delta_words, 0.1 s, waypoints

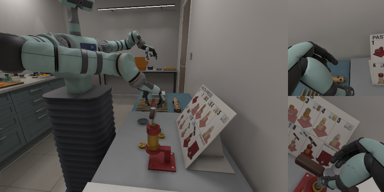R 35 212 528, 6 95 29, 98 0 -19, 28, tips 13 19 105, 18 59 106, 3 60 105. L 58 58 1028, 19 87 -46, -92 0 -39, 34, tips 13 -7 105, 13 -71 105, 5 -36 62. Base. Camera 499, -1 32 95, 100 2 0

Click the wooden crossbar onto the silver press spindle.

R right 0 tipnear 7 tipleft 2 close 10t500505500i500495500m500497500 L right 0 tipaway 0 open 1t500500500i500500500m500500499 B500500500
